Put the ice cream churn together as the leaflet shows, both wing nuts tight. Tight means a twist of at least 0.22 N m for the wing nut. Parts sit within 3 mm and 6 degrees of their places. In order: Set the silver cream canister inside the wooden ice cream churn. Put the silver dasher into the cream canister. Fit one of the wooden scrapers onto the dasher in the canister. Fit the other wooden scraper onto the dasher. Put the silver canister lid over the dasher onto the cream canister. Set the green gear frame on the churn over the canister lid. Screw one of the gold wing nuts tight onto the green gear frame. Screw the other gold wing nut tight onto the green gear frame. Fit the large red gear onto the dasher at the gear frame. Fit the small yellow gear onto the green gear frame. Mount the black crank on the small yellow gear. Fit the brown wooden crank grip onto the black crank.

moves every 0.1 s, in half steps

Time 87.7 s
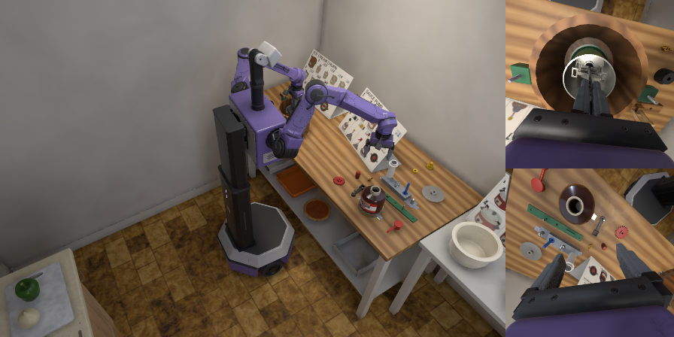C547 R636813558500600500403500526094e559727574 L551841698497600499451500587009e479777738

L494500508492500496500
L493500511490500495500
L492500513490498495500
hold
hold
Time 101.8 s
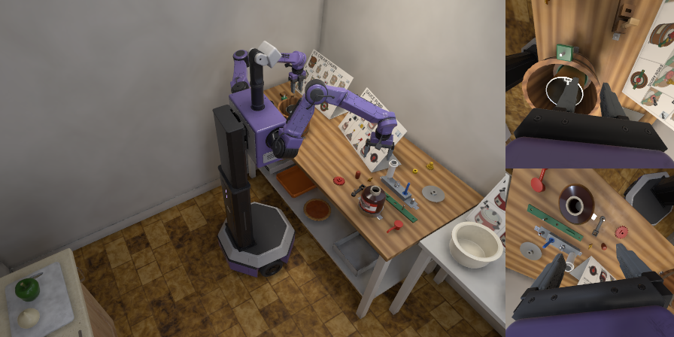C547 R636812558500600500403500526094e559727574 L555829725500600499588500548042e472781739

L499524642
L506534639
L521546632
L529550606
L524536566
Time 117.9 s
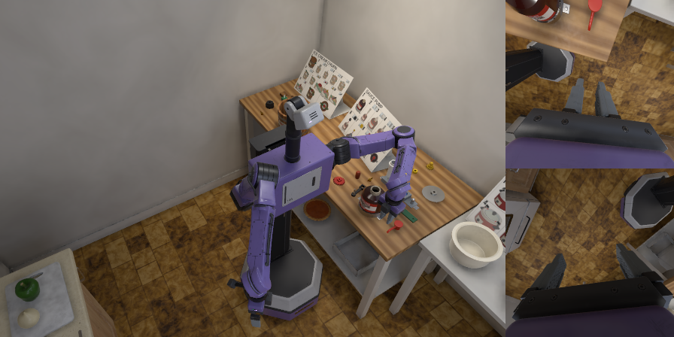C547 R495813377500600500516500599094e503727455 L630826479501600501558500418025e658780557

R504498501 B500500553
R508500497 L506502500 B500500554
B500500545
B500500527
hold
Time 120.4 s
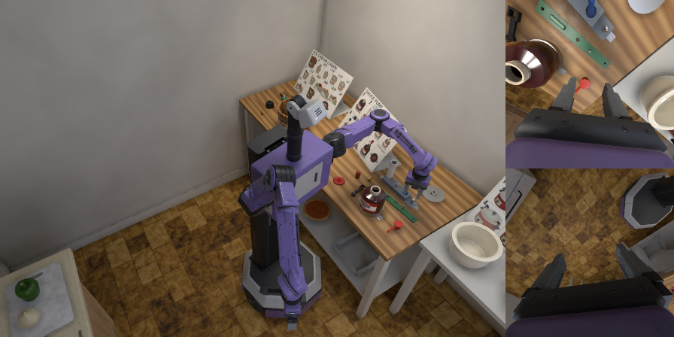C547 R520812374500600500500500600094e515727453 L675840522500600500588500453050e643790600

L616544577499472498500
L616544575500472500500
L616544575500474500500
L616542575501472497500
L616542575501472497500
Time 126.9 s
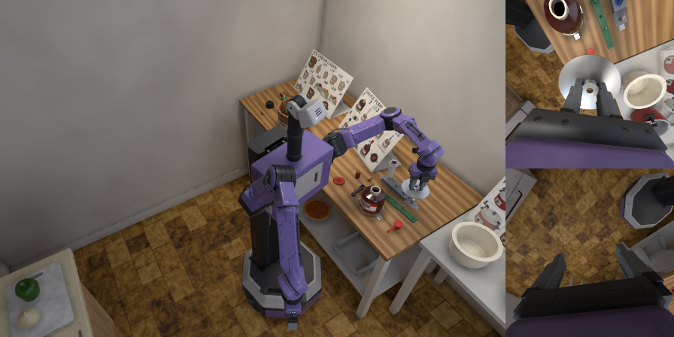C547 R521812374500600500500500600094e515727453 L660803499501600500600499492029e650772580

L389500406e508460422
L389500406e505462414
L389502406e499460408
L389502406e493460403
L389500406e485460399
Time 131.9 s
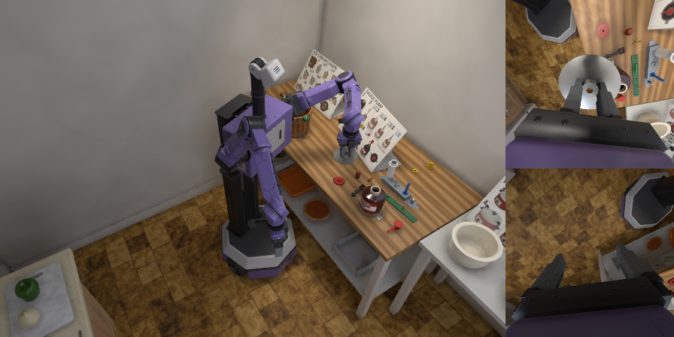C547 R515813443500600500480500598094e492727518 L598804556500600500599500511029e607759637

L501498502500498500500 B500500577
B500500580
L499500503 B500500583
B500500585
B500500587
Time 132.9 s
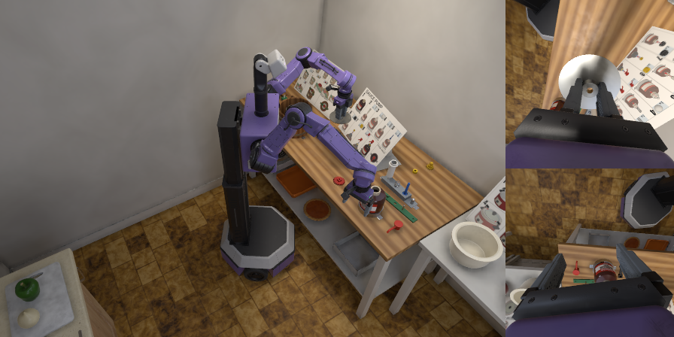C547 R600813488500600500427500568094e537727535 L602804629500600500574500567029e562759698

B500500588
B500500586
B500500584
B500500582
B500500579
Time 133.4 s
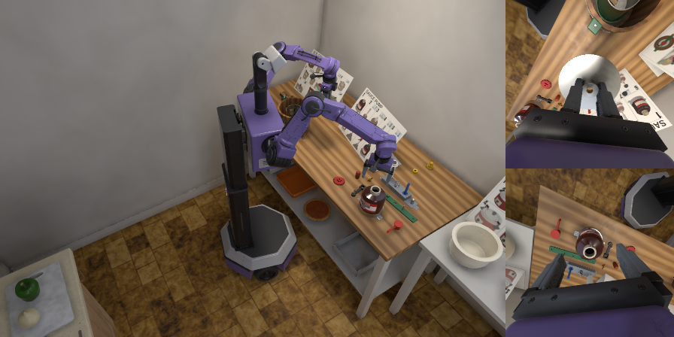C547 R629813527500600500410500543094e554727553 L587804662500600500550500587029e528759716

B500500576
B500500572
B500500567
B500500562
B500500557
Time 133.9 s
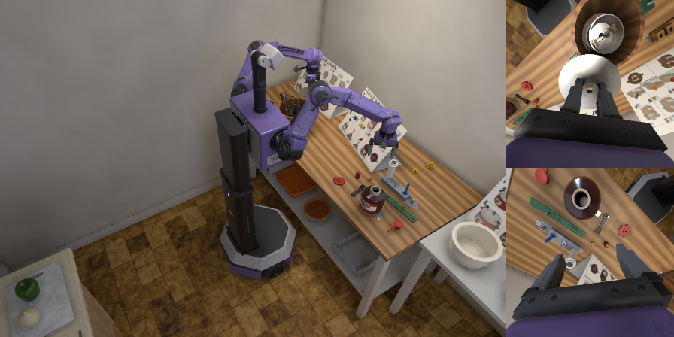C547 R642812564500600500402500520094e563727571 L569804684500600500527500596029e497759723

R499500498 B500500553
B500500547
B500500541
R499500498 L501498497 B500500535
B500500529
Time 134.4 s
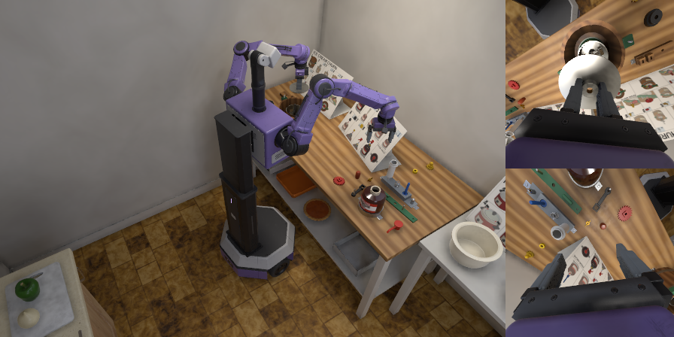C547 R645813588500600500400500504094e566727584 L555804696500600500512500599029e477759722

R499500496 B500500523
B500500516
R501500496 L502500499500502500500 B500500510
hold
R501500497
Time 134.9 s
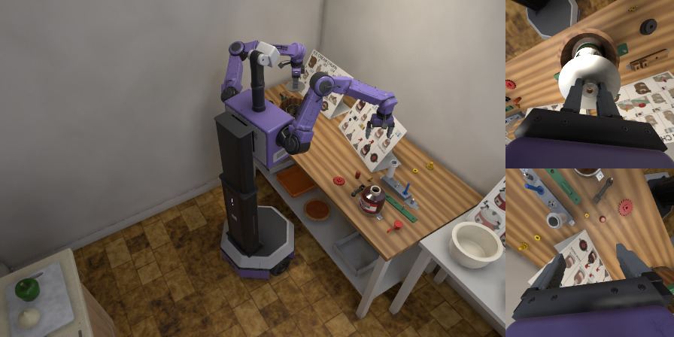C547 R645812594500600500400500500094e567727588 L551804699500600500509500600029e470759722

hold
hold
hold
L499536496500512500500
L500574494500526500500
L502606493500536500500e508560523
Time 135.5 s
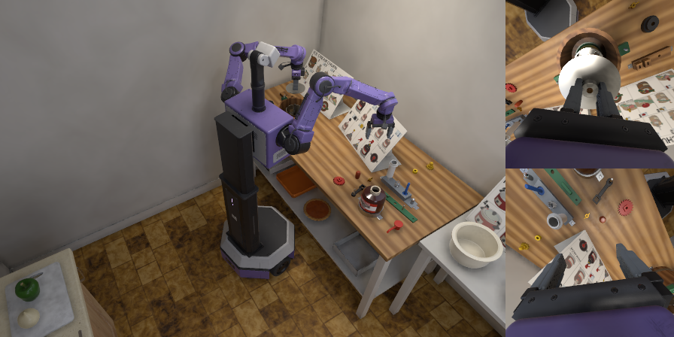C547 R645812593500600500400500500094e567727588 L551808698500600500514500599029e471761723

L501612497500538500500e508566523
L500602500500530500500e504560520
L500584500499520498500e503548514
L499554498e501530508
hold
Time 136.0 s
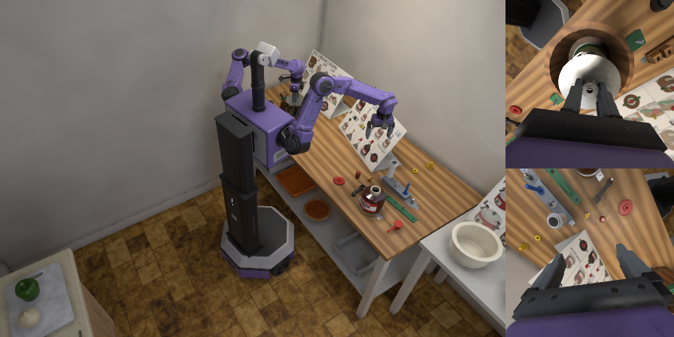C547 R645812594500600500400500500094e567727588 L551828698500600500534500594029e472772726

L499508498500502500500
hold
hold
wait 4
L498506501
L498514501
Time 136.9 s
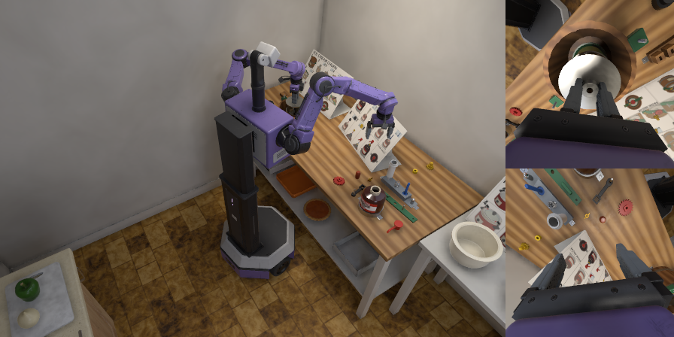C547 R645813593500600500400500500094e567727588 L551830697500600500535500594029e472773727

L498520501
L500518500
L500512500
L500506500
hold
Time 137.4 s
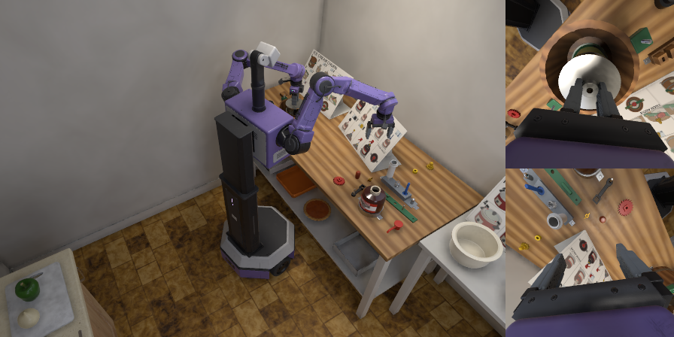C547 R645813594500600500400500500094e567727588 L551833698500600500535500594029e472774727

hold
hold
L500514500
L500528500
L500540500
L500544500502500499500e504526505
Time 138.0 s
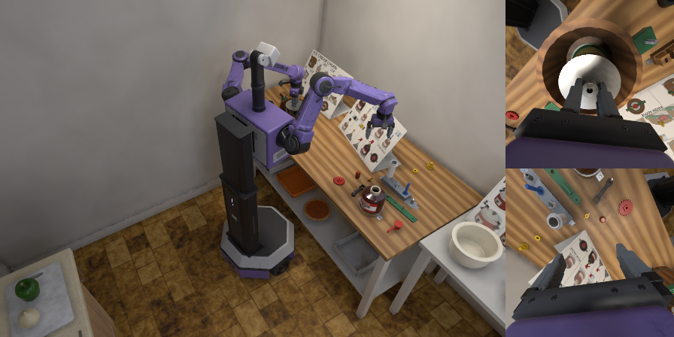C547 R645813593500600500400500500094e567727588 L551837698500600500535500594029e472776727

L500546500
L498542501
L498530501
hold
hold
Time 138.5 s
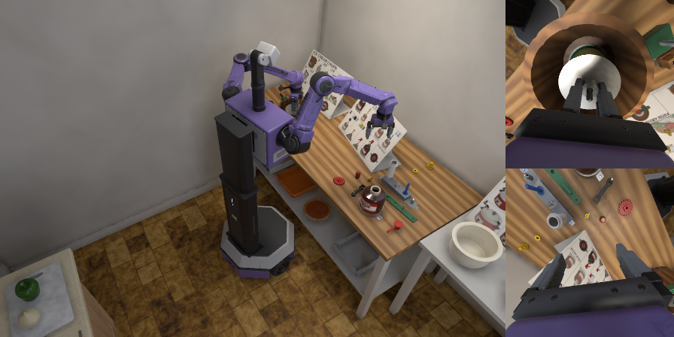C547 R645813594500600500400500500094e567727588 L551845698500600501534499594029e473780728

hold
hold
L500500500500500500518
hold
hold
hold
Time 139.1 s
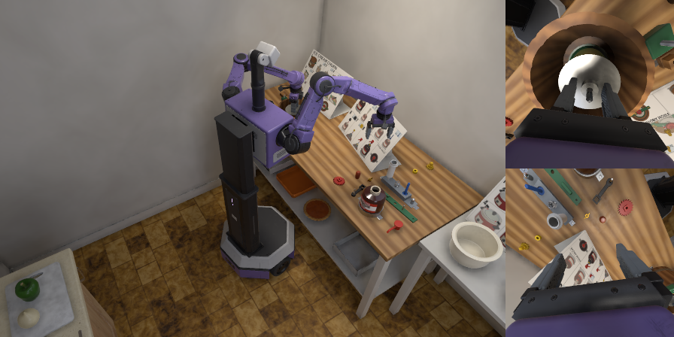C547 R645813593500600500400500500094e567727588 L551845698500600501534499594047e473780728

L499488498
L499466498
L500446500
L500436500
L500446500e498476494
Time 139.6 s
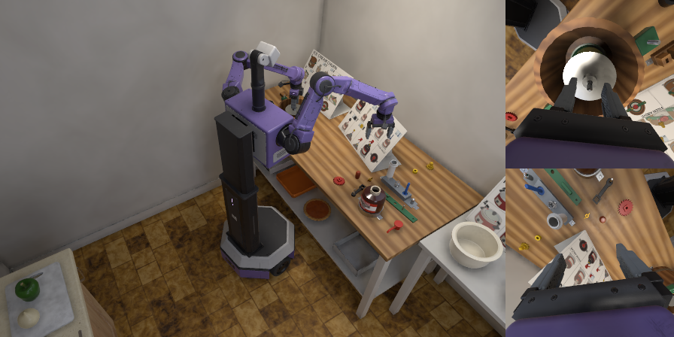C547 R645813593500600500400500500094e567727588 L551836698500600501535499594047e472776727

L500466500e501492497
Le502500499
hold
hold
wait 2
B500500497
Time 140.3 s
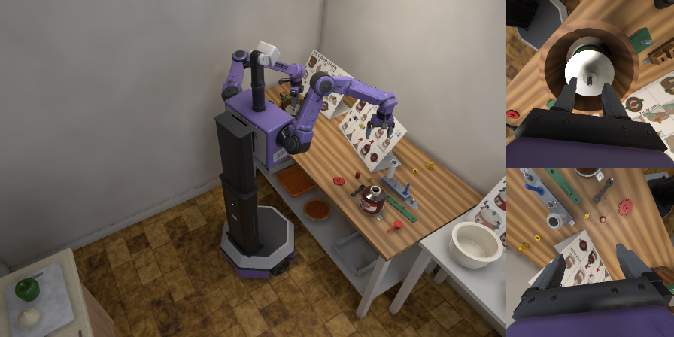C547 R645813593500600500400500500094e567727588 L551833698500600501534499594047e472775727

B500500492
B500500484
B500500478
R501500496 L501498497 B500500471
B500500465
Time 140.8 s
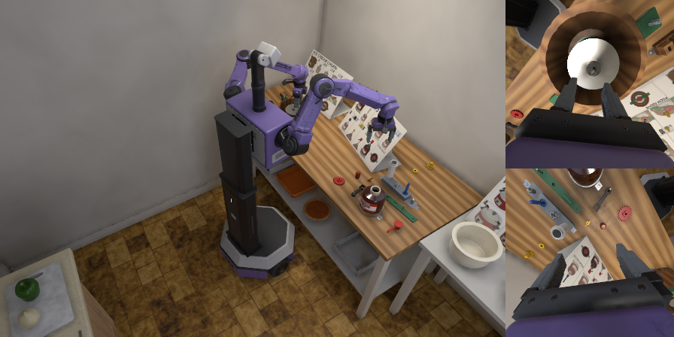C547 R645813584500600500400500506094e566727583 L557833694500600501540499592047e480775728

B500500459
B500500454
L501500497 B500500448
R499500498 B500500442
B500500437
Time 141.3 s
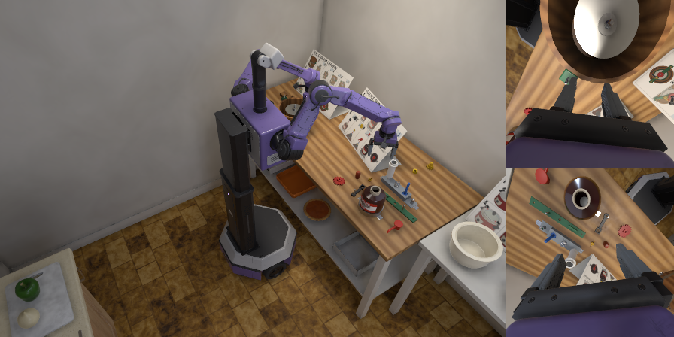C547 R640812557500600500403500523094e563727570 L572833680500600500555499583047e503775727

B500500433
R499500498 L500500500500502500500 B500500429
L500500500 B500500425
B500500422
B500500419
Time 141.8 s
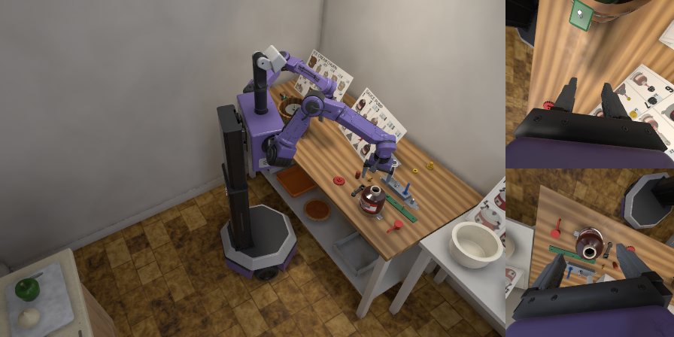C547 R624813519500600500412500548094e553727551 L591833655500600500576500566047e536775719

B500500417
B500500414
R497500499 B500500412
B500500411
B500500411
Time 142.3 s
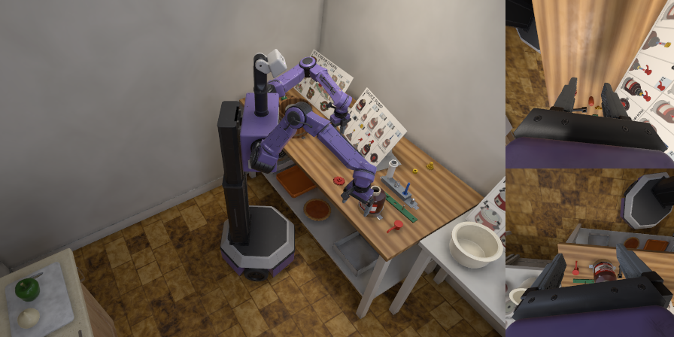C547 R593813481500600500431500572094e535727534 L603833621500600500592500539047e570775698

B500500411
B500500411
B500500411
B500500412
B500500415
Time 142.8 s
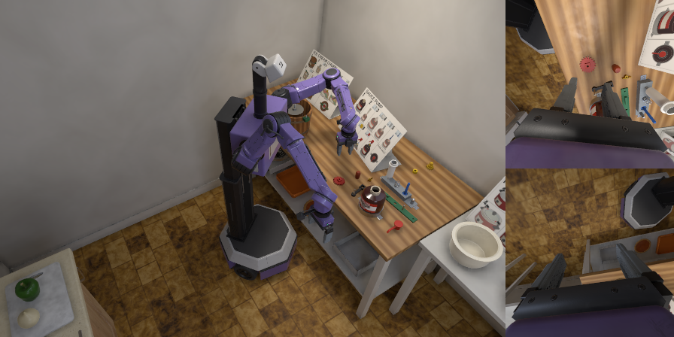C547 R550813453500600500457500590094e512727522 L605833583500600500600500508047e598775667

B500500418
B500500420
B500500423
B500500427
B500500431
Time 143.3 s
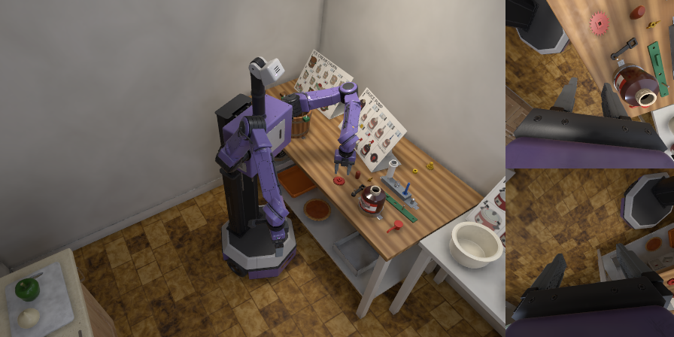C547 R507813442500600500485500599094e490727518 L596833551501600500598499480047e613775633

B500500435
R503498501 B500500440
B500500445
B500500451
B500500457
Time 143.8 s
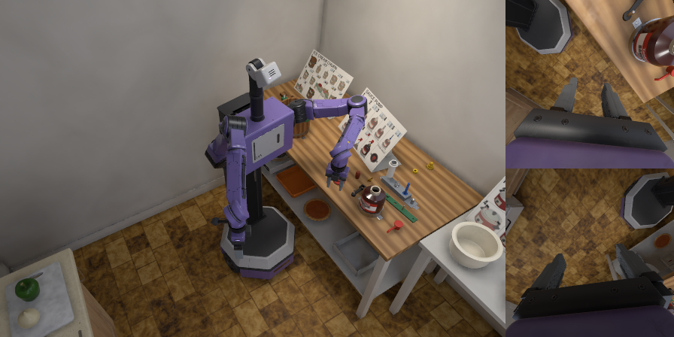C547 R474813441500600500506500600094e473727520 L583833529501600500591499459047e617775606

L501500502 B500500463
B500500468
R502500499 B500500474
B500500481
B500500488
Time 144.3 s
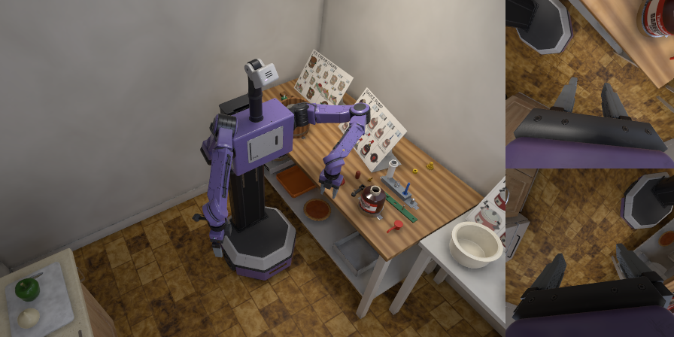C547 R457813444500600500517500599094e465727522 L575833519501600500586499450047e617775592

R504500501 L503500501500498500500
B506500499
B518500500
B532500500
B545500500
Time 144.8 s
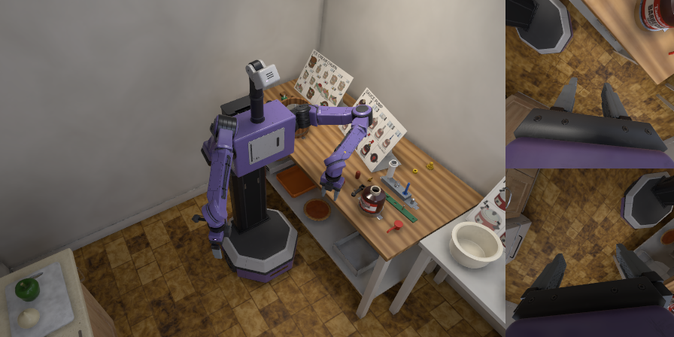C547 R458812439501600499518501598094e467727516 L577833514501600499586499450047e621775585

B555500500
B561500500
B563500500
R499498503 B560500500
L499498503 B554500500
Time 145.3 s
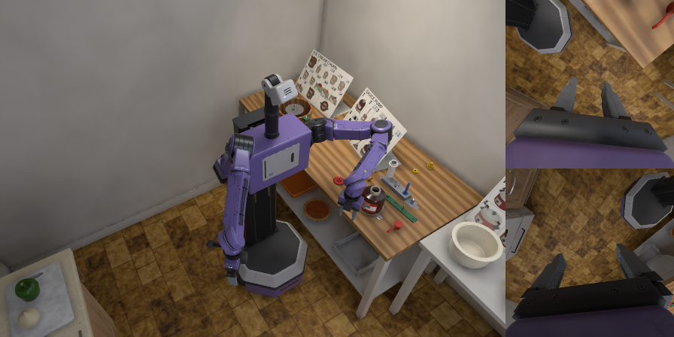C547 R474813412500600500518500598094e482727490 L593834486500600500586500450047e636775559

B544500500
B531500500
B516500500
B504500506
B499500518
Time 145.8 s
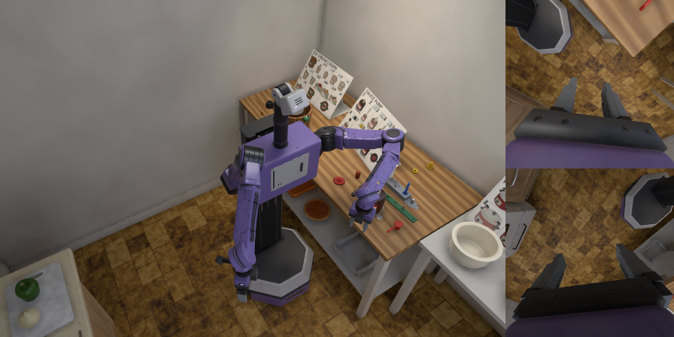C547 R482813399500600500517500599094e490727478 L601834474500600500587500450047e643775547

B499500534
L505500503 B500500549
R509502495 B500500562
R508500497 B500500570
B500500574
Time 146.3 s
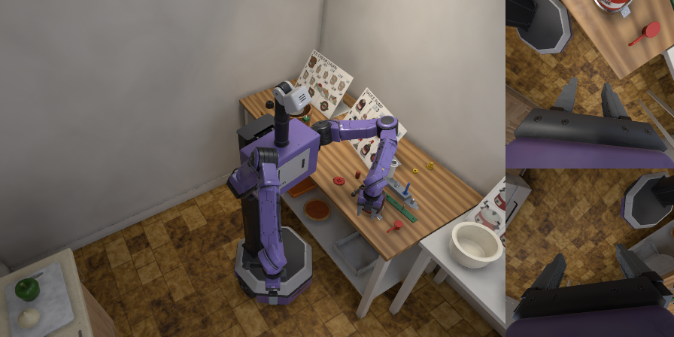C547 R511813396500600500499500600094e504727475 L614833492500600500594500466047e642775571

R499496504 L497498505500500500500 B500500574
B500500570
B500500561
R499502498 B500500549
L499500498 B500500535
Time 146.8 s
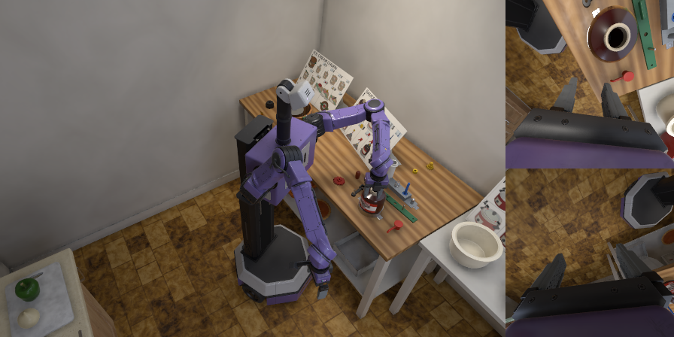C547 R548812400500600500476500597094e523727475 L625833518500600500599500489047e634775601

B500500519
R495500497 L497498497
R495500497 L496500495
hold
hold
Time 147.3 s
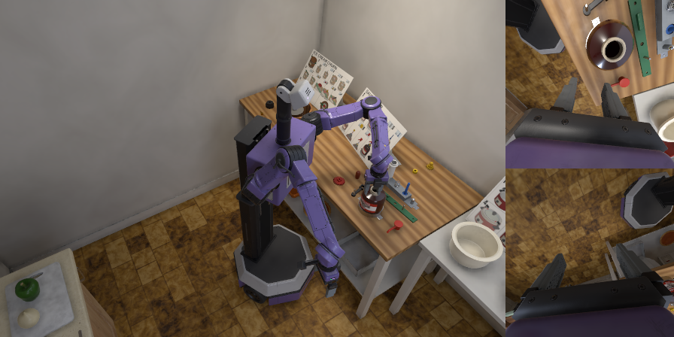C547 R552813401500600500473500596094e525727475 L626833521500600500600500493047e633775605

hold
L507502502500498500503
L541516497500486500500
L582534494500472500500
L616548495500462500500e506526492
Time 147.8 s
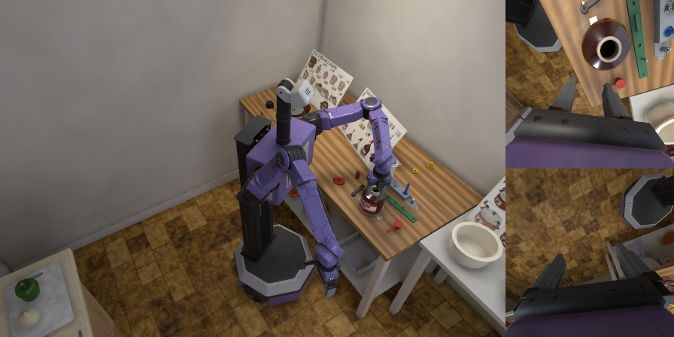C547 R552812401500600500473500596094e525727475 L631835520500600500600500499050e633776604

L629554501500458500500e506534494
L633554506500456500500
L632552509499456498500
L630552511499456498500
L631552513499456498500
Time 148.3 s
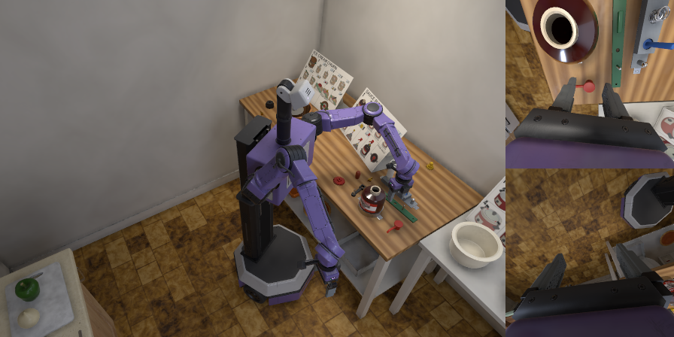C547 R552812402500600500473500596094e525727475 L658846521499600501595500530050e634782601

L632552515499456498500e504534463
L625548513497458499500e503538459
L588534511497470499500
L546518506
L515506501
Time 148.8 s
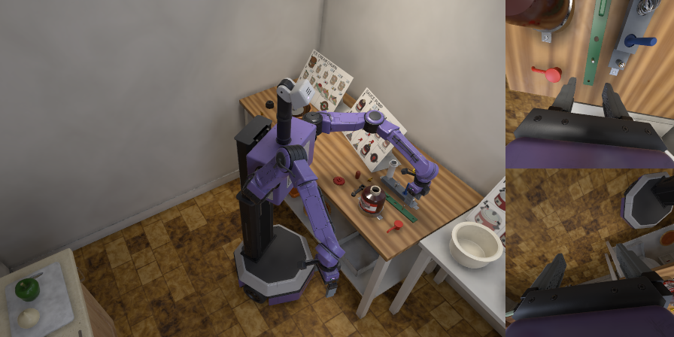C547 R552813401500600500473500596094e525727475 L680855524499600500585501553050e635787594

hold
hold
hold
hold
L500536500
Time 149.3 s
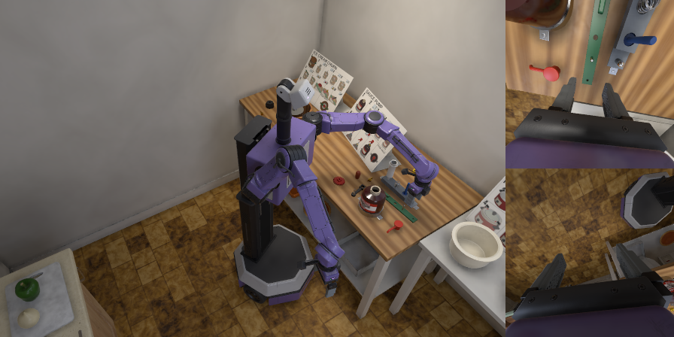C547 R552812401500600500473500596094e525727475 L681856524500600500585500553050e635788594

L500574500
L500604500
L502608499
L500598500e496546482
L500584500e495544485
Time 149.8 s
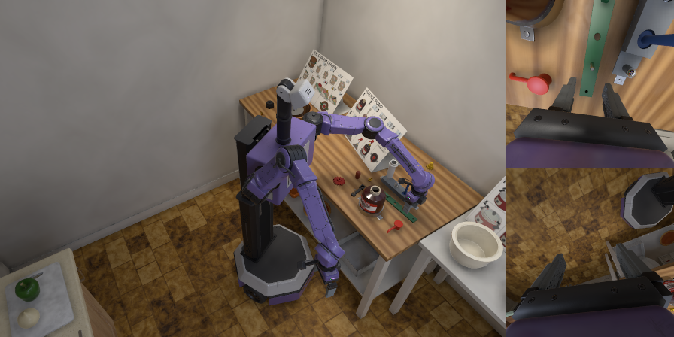C547 R552813401500600500473500596094e525727475 L681874524499600500585501553050e635795590

L498562501e496536489
L500542500499500498500
L499524498
hold
hold
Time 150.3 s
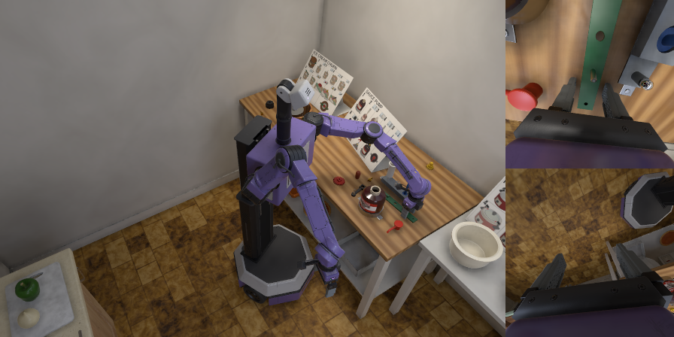C547 R552812401500600500473500596094e525727475 L681883524500600500585500553050e634800588

L500500500500500500460
L500498500500500500460
L500498500500500500465
hold
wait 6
L500456500
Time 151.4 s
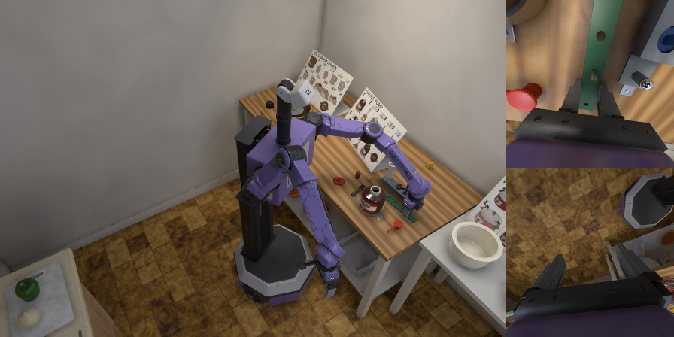C547 R552812401500600500473500596094e525727475 L681883524500600500585500553032e634800588

L498416501
L499380503e508444525
L497372503e507444521
L498370501e502450518
L500372500
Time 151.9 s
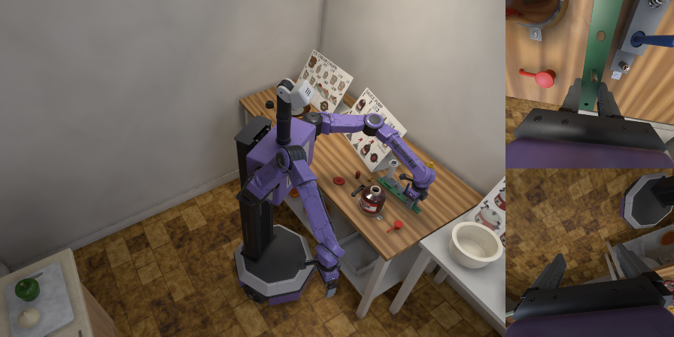C547 R552812401500600500473500596094e525727475 L681862524501600499585500553032e635790593

L500372500
L498374501
L498372501
L493374498e492450496
L469388489e492456501
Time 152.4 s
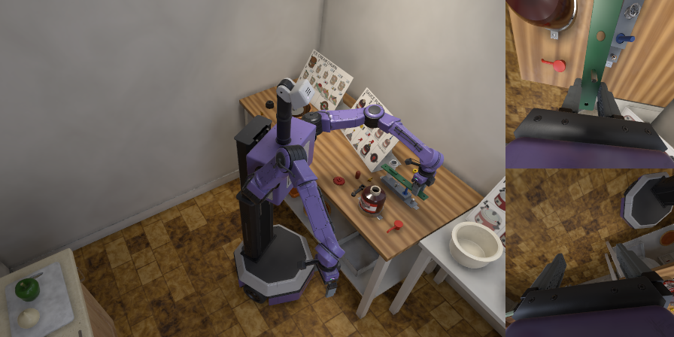C547 R552813401500600500473500596094e525727475 L681836524500600499585500553032e634779595

L438410479
L406442466
L383470459
L368490453e495478497
L364496453e494480489
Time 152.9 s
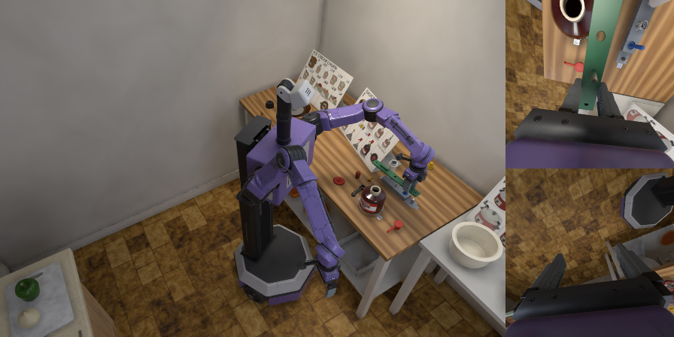C547 R552812401500600500473500596094e525727475 L663824517501600499585500553032e633771596

L363498451e494480481
L371498454e493478473
L407500468
L448498484
hold
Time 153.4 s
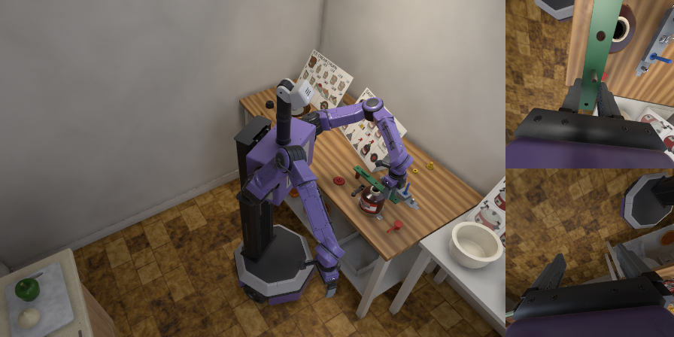C547 R552812401500600500473500596094e525727475 L640824508501600499585500553032e632768593

hold
hold
L498498501503500501500
L498498501
hold
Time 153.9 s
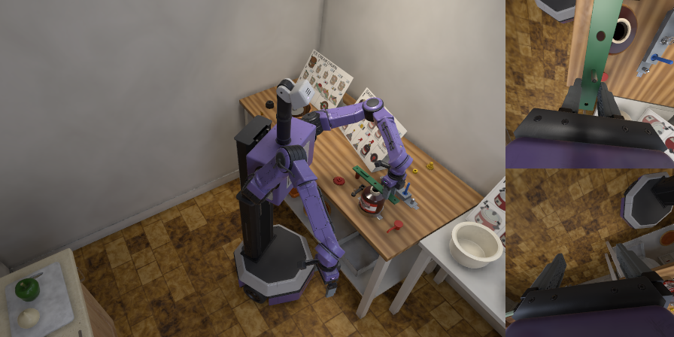C547 R552812401500600500473500596094e525727475 L640824508500600500585500553032e631768592

B500500502
B500500506
B500500513
B500500521
B500500529
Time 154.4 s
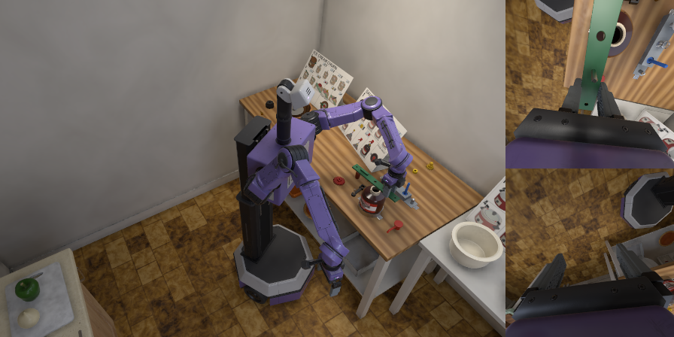C547 R557813403500600500470500595094e528727476 L641824512500600500583500556032e630768596

B500500536
R503498501 L501498504 B500500542
B500500548
B500500554
R501500502 L499498503 B500500559
